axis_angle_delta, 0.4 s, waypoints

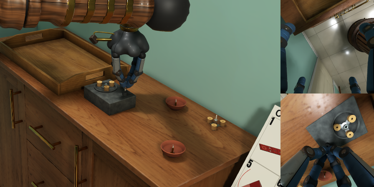R 735 -11 95, 0 0 -100, 99 16 0, 0, tips 0 -10 180, 9 0 180, 0 10 180, -11 0 180. L 477 556 365, 5 -3 -100, 26 -96 4, 195, tips 0 110 179, 110 0 179, 0 -110 179, -110 0 179. Camera -202 -1023 758, 63 63 -45, 73 -68 7

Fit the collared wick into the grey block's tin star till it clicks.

right position: -0.4 2.5 3.5; rotation: -0.05 -0.05 1.00 0.5; gripper: 0.0; thumb: 0.0 1.2 -0.6; index: -1.4 0.0 -0.8; middle: 0.0 -1.5 -0.9; ring: 1.3 -0.1 -0.9
left position: 0.0 0.0 0.0; rotation: -0.73 0.65 0.21 0.1
